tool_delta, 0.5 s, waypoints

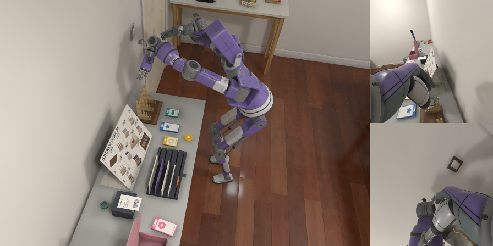R -32 1144 1690, -49 -6 -87, -84 29 46, 96, tips 15 -12 123, 21 106 124, 4 106 125, -13 107 122. L -215 1334 1532, -40 91 -4, -2 3 100, 23, tips 15 -28 125, 24 -65 125, 7 -65 125, -10 -40 66. Base. Camera 1675, 4 76 65, 100 -5 0

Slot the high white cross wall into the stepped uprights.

L477439520494498524497t500498500i500500500m500500500r500500500 B500500500
